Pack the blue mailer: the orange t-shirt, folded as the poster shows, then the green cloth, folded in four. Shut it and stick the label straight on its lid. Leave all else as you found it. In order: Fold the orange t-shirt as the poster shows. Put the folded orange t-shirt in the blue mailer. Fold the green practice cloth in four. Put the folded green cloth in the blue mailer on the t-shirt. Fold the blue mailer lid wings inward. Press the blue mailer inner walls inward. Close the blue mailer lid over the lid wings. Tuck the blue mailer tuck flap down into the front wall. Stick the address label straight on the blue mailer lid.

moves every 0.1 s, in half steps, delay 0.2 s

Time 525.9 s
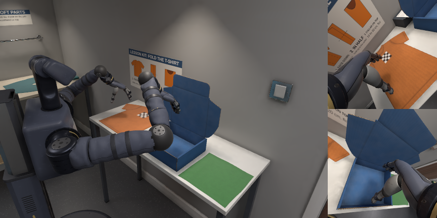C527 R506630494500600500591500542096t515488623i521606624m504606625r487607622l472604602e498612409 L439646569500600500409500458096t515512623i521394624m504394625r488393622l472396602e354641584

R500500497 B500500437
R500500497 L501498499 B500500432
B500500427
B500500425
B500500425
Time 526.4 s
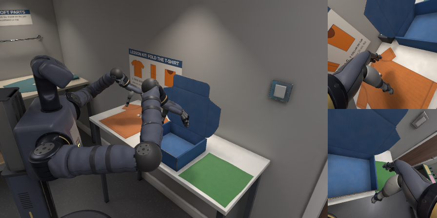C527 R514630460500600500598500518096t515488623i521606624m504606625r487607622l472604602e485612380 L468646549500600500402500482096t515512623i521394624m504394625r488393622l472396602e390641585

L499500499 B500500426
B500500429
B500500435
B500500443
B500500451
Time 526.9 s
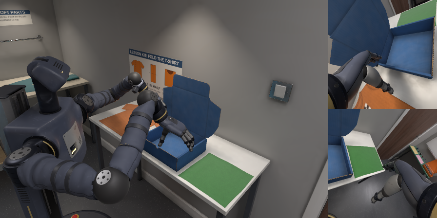C527 R513630422500600500600500490096t515488623i521606624m504606625r487607622l472604602e463612353 L493646520500600500400500510096t515512623i521394624m504394625r488393622l472396602e427641576

B500500461
R500500503 L500500503 B500500472
L498500504 B500500484
R501498504 B498500494
B490500500
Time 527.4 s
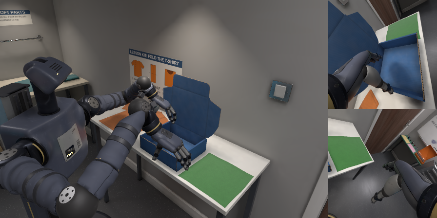C527 R508630404500600500597500477096t515488623i521606624m504606625r487607622l472604602e450612342 L502646504500600500403500523096t515512623i521394624m504394625r488393622l472396602e444641569

B477500501
B464500501
B453500500
L493496501 B445500500
B442500500
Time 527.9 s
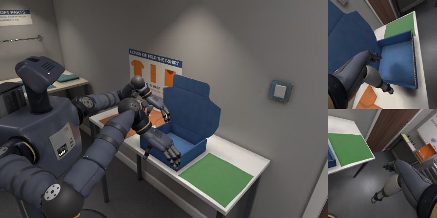C527 R494630408500600500597500477096t515488623i521606624m504606625r487607622l472604602e436612346 L487646508500600500403500523096t515512623i521394624m504394625r488393622l472396602e429641572

B442500500
B446500500
B453500500
B464500500
B477500500
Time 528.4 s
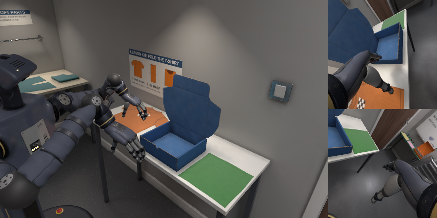C527 R464630415500600500597500477096t515488623i521606624m504606625r487607622l472604602e406612353 L457645515500600500403500523096t515512623i521394624m504394625r488393622l472396602e400641579

B490500501
B498500505
B501500513
B501500523
L497498503 B500500532
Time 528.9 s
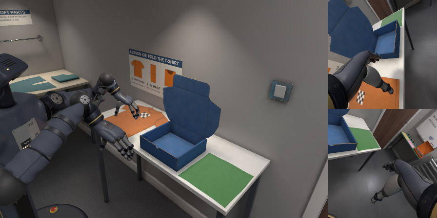C527 R460630418500600500598500479096t515488623i521606624m504606625r487607622l472604602e402612356 L451646518500600500402500521096t515512623i521394624m504394625r488393622l472396602e392641582

R498500504 B500500541
R500500503 L500500503 B500500549
L500500503 B500500556
B500500561
B500500567
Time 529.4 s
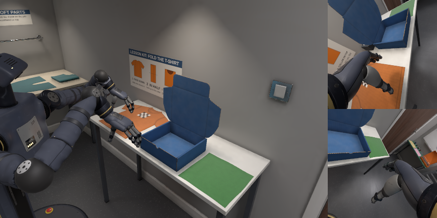C527 R464630441500600500600500495096t515488623i521606624m504606625r487607622l472604602e418612370 L439646538500600500400500505096t515512623i521394624m504394625r488393622l472396602e370640591

R499500501 B500500572
B500500575
L499500501 B500500577
B500500579
B500500580
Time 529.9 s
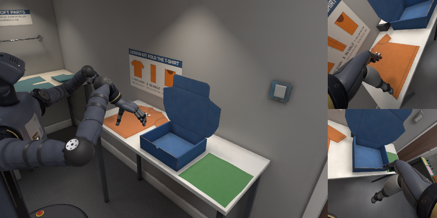C527 R463630480500600500597500523096t515488623i521606624m504606625r487607622l472604602e439612398 L412646566500600500403500477096t515512623i521394624m504394625r488393622l472396602e331640598

B500500579
B500500576
B500500573
B500500569
B500500564
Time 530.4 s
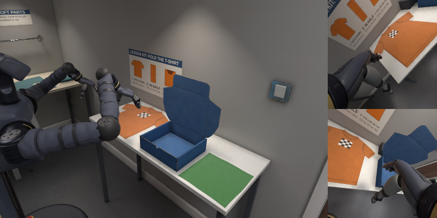C527 R451630519500600500586500551096t515488623i521606624m504606625r487607622l472604602e451612434 L376646586500600500414500449096t515512623i521394624m504394625r488393622l472396602e289640592

L501500499 B500500558
B500500551
B500500543
B500500534
B500500525
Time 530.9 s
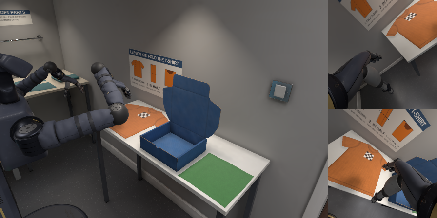C527 R435630544500600500573500568096t515488623i521606624m504606625r487607622l472604602e453612461 L348646594500600500427500432096t515512623i521394624m504394625r488393622l472396602e262640581

R503500497 L503500497 B500500516
B500500508
R503500497
hold
hold
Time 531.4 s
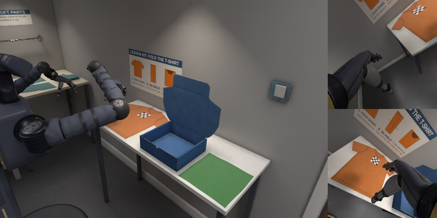C527 R430630549500600500569500572096t515488623i521606624m504606625r487607622l472604602e453612468 L340646594500600500431500428096t515512623i521394624m504394625r488393622l472396602e255640577

hold
R500498500 L500498500
R500486500e500486500 L500486500e500486500
R500470500e500470500 L500470500e499470499
R499456499e500458500 L499456499e500458500
R499450499e499454501 L500450497e506458503
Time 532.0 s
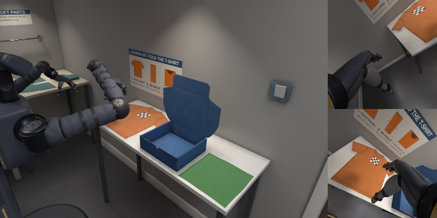C527 R430627549500600500569500572096t515488623i521606624m504606625r487607622l472604602e453609468 L340642595500600500431500428096t515512623i521394624m504394625r488393622l472396602e255637578

R500448500e499452501 L500448500e507456505
R500454500e500456500 L501454501e501458501
R500458500e500458500 L500458500e500458500
R500462500e500460500 L499462499e494458497
R500474500e501468499 L499476499e489462494
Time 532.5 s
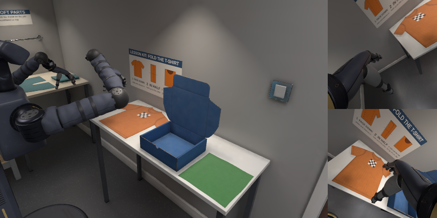C527 R430613549500600500569500572096t515488623i521606624m504606625r487607622l472604602e453596468 L340629594500600500431500428096t515512623i521394624m504394625r488393622l472396602e256625578

L500490500
hold
hold
hold
hold
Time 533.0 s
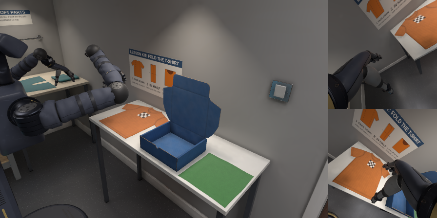C527 R430610549500600500569500572096t515488623i521606624m504606625r487607622l472604602e453592467 L340626594500600500431500428096t515512623i521394624m504394625r488393622l472396602e255620578

hold
R497500500501500501500 L500500500
R493504504503500506500
R488510508505502512500e503506497
R480512510508502517500e505504493
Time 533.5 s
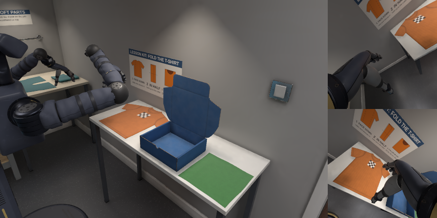C527 R429611550498600501569501572096t515488623i521606624m504606625r487607622l472604602e453593468 L340626594500600500431500428096t515512623i521394624m504394625r488393622l472396602e255620577

R473514511510502523500e505506493
R467518514511504530500e505510493
R461518516512508537500e505512493
R454516518513510545500e508516488
R445512517514512552500e508518488
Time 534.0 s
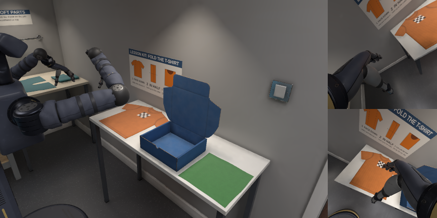C527 R420615554474596511571512570096t515488623i521606624m504606625r487607622l472604602e454595466 L340626594500600500431500428096t515512623i521394624m504394625r488393622l472396602e255620577

R440508517513514559500e508520488
R438504515508516566500e506518489
R437498514506520573500e508520485
R441486513503526581500e509526481
R446476511499528588500e510524478
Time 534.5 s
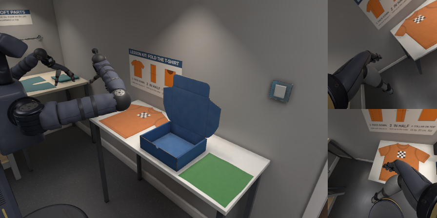C527 R402616559428564527564546562096t515488623i521606624m504606625r487607622l472604602e456600463 L340626594500600500431500428096t515512623i521394624m504394625r488393622l472396602e255620577

R453470510494530595500e509526481
R467462511488534600500e508526479
R484456512482536605500e508524476
R502456514476536611500e508526474
R520458517473536616500e505532476
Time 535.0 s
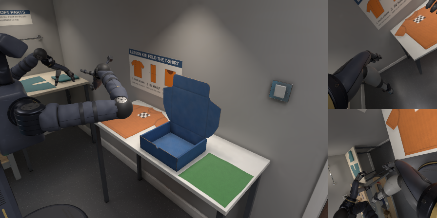C527 R390603564415490552515590541096t515488623i521606624m504606625r487607622l472604602e458606457 L340626594500600500431500428096t515512623i521394624m504394625r488393622l472396602e255621578

R540464518469536620500e506532473
R560478516466534623500e504528475
R580494517465536626500e504528472
R594512515464536627500
R599524511467534627500
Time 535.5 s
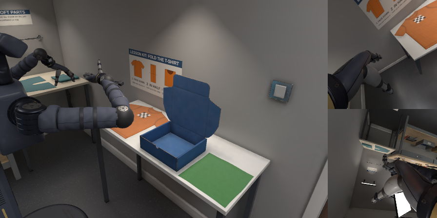C527 R406594570485448584426562526096t515488623i521606624m504606625r487607622l472604602e460614450 L340626594500600500431500428096t515512623i521394624m504394625r488393622l472396602e255620577

R586498503482532614500
R568454495497530592500
R556436487502528577500e500496503
R550448484498528569500e498502507
R545470481492526566500e498502507
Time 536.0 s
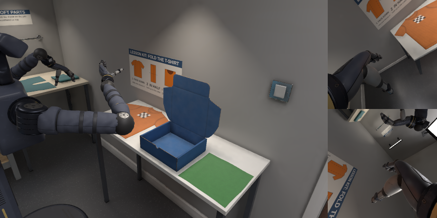C527 R431590570550481584414478546096t515488623i521606624m504606625r487607622l472604602e460617446 L340626594500600500431500428096t515512623i521394624m504394625r488393622l472396602e255620577

R538490479487522563500e498498507
R527506476481520560500e500498506
R517522474479518557500e500500506
R525552472476522563500e499508501
R538582468471528569500
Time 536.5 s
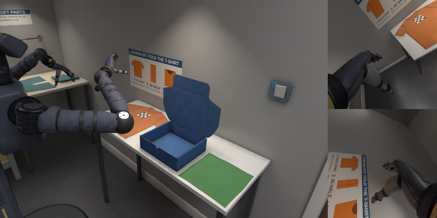C527 R440590563565529571451445567096t515488623i521606624m504606625r487607622l472604602e460617448 L340626594500600500431500428096t515512623i521394624m504394625r488393622l472396602e255620577

R539604462472532574500
R533616456472538574500e496530490
R524616452473542568500e498522489
R515604448474542561500e498520489
R508592447478540553500e496522487
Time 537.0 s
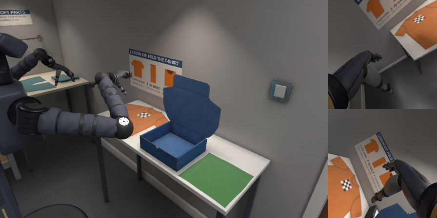C527 R449621551543582537515453587096t515488623i521606624m504606625r487607622l472604602e459624445 L340626594500600500431500428096t515512623i521394624m504394625r488393622l472396602e255620577

R504580448478538544500e496520490
R500568449480534537500e498516489
R497556455483530532500
R496546460483526526500
R497536467485522519500
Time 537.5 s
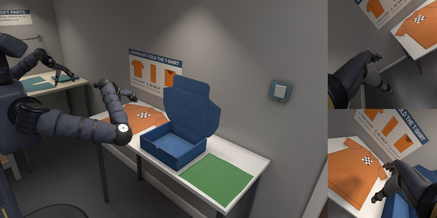C527 R448643536512599510558485580096t515488623i521606624m504606625r487607622l472604602e458629442 L340626594500600500431500428096t515512623i521394624m504394625r488393622l472396602e255620577

R497526476488518514500
R497518481492512510500
R496510490497506506500
R499502496499502501500
R500500500
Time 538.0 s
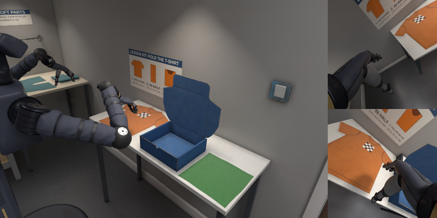C527 R447650529500600500570500571096t515488623i521606624m504606625r487607622l472604602e458632441 L340626594500600500431500428096t515512623i521394624m504394625r488393622l472396602e255620577

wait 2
R500504500r500499500l500499500 L516502494r500501500l500501500
R500508500t500505502i500497501m500498500r500497500l500498501 L532506487t500495501i500503501m500502500r500503500l500502501
R501512499t500502501i500498501m500497500 L543508485t500498501i500502501m500503500
R501514499t500507502i500496501r500497500l500498501 L546510482t500491503i500506502m500505501r500503500l500502501e553516522
R501516499t500501500m500497500l500499501 L552512480t500499500i500502500m500503500r500502500l500502501e553508522
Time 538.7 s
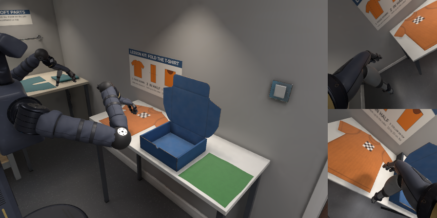C527 R447651529500600500571500571096t515490624i521604625m504605625r488605622l472603603e457632440 L345627593500600500431500428096t515510624i521396625m504395625r488395622l472397603e263624581

R500516500t500507502i500497501r500496500l500497502 L553514479t500497500i500502500m500504500r500504500l500501501e549502521
R499516501t500501500i500502499m500497500r500497500l500501500 L555518480t500497501i500498500m500499500l500502501e553508517
R499518501t500505501i500503499r500496500l500496502 L559522479t500487502i500502500m500502500r500504500l500503502e554510515
R500520497t500515502i500496501m500496501 L561526477500502500500t500498500i500499499m500504500r500503500l500501501e557514513
R501520499t500502499i500502499m500495500r500495500l500496502 L561528477i500502499m500504499r500505500l500503501e559520509
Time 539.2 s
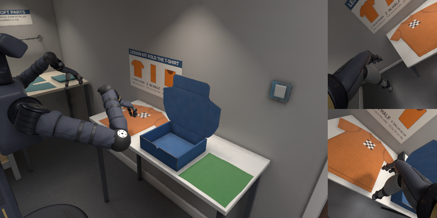C527 R447656529500600500570500571089t515496625i521598627m504601625r488600622l472601604e457634439 L360631587500600500431500428090t515504625i521401626m504399626r488400622l472400604e278626586

R500520500 L561532477t500504498i500502499m500504500l500503502
R499522501t500494498i500500498m500496500r500495500l500497501 L558536477t500499499i500503500m500505500r500505500l500505502
R500524500t500500499i500497498m500495500 L555538477t500496500i500505500m500505500
R500522500t500504500i500496498m500495500r500495500l500497501 L555540480t500496500i500503500m500501500r500504500l500503501
R500522500t500505500i500499499m500495500l500498501 L552542480t500484501i500509501m500504500r500503500l500502501
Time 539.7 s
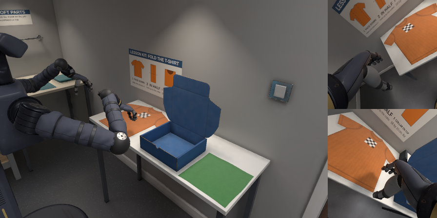C527 R447662529500600500570500571081t515499625i521595627m504595625r488594622l472594607e456637438 L376640581499600500430500429081t515501624i521405626m504406625r488406622l472406607e295632587

R501522499t500505500i500496500m500495500r500495500l500496502 L549544480t500496500i500504500m500505500r500505500l500504502
R501522499t500504500i500495500m500496500 L546544482t500497500i500503500
R499522499t500508500i500495500r500496500l500495501 L545544484t500500499i500501499m500505500r500505500l500505501
R499522499t500502500m500497500r500497500 L540544485i500503499m500505500
R500520500t500505500i500497500r500495500l500496500 L536544486501502499500t500497500i500504500m500505500r500505500l500504500
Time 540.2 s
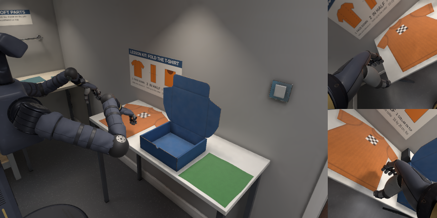C527 R447668529500600500570500571067t515506624i521588625m504588625r488588622l472590609e455640436 L390652576499600500430500429066t515493625i521412626m504412625r488412621l472411609e306639584

R500518500t501515499i500491500m500494499 L532546487t500499500i500501500m500501500
R499518501t500504500i500495500m500495500r500496500l500496500e500500497 L529548487t500491500i500505501m500502500r500504500l500504500
R500518500t500501500i500499500m500499500l500498500 L526548490t500498500i500503500m500503500l500502500
R500516500t500504500i500496500m500496500r500497500l500497500 L523548493t500495500i500504500m500503500r500503500l500503500
R500514500t499500500i500497500m500497500 L520546492t501485498i500509499m500506499
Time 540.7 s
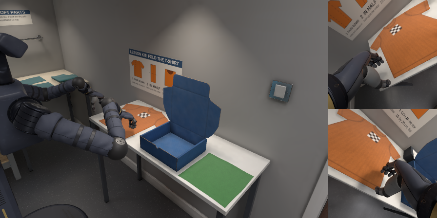C527 R447674529500600500570500571049t516517624i521581625m504582625r488582622l472583609e454641435 L400665572500600500429500429055t515486625i521417626m504417625r488419622l472417609e311645580

R500514500t500505500m500498500r500497500l500498500 L516544494t500499500i500501500m500501500r500503500l500502500
R499512499t499498500i500499500m500498500 L513538494t500492499i500505500m500504500
R499510499l500499500 L510530496t499506500i500499500m500501500
Rt500498500 L506518497m500502500e500502500
hold
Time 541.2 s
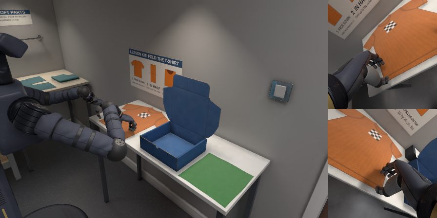C527 R447678529500600500571500571045t515518624i521578625m504579625r488578622l472581609e453642434 L405677570500600500429500429041t516479624i521423625m504422625r488422622l472420609e313650577

hold
hold
R500500500
R500506500 L500506500
R500510500 L500514500
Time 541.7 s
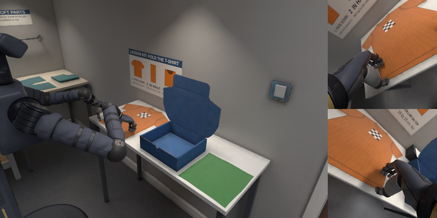C527 R447678529500600500571500571046t515517624i521578625m504578625r488578622l472580609e453643434 L405678570500600500429500429045t515483624i521423625m504423625r488422622l472420609e313650577

R499510501 L500518500
R499508501 L499516501
R500504500 L497512500
L499506499
R500502500
